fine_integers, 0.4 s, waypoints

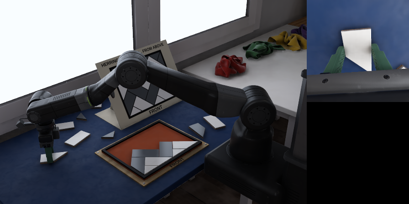R 623 483 20, 0 0 -100, 83 -56 0, 50. Base. Camera -539 1053 903, 63 -61 -47, -70 -72 -1
62273,48337,1961,27712,14763,-17,5018,0,0,0

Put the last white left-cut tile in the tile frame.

60296,46442,5390,28880,12299,-70,4420,-7,-1,-4
